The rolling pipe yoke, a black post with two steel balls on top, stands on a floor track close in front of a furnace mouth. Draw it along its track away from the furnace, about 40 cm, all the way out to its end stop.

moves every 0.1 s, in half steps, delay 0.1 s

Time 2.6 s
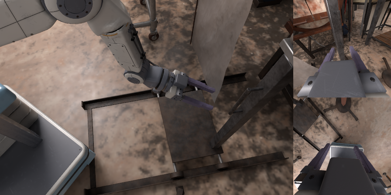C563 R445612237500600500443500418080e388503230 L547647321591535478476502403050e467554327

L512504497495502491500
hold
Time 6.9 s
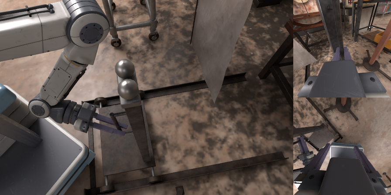C563 R445612237500600500443500418080e388503230 L476653299592529476475501403012e462583340

L449498487
L445500487
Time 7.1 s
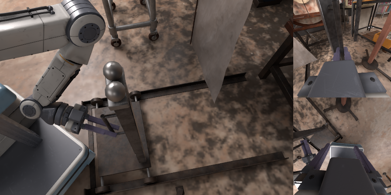C563 R445612237500600500443500418080e388503230 L471653298593528476475500403012e458587344

L447500483
L500498500500500500500
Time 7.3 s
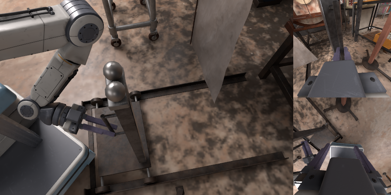C563 R445612237500600500443500418080e388503230 L470653299593528477476500403012e456589346

hold
hold
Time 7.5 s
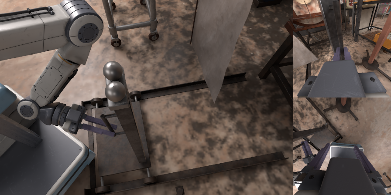C563 R445612237500600500443500418080e388503230 L470653299593528477476500403012e456588346

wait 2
L496498498
L494498497
L488498497
L484498496
L480498496
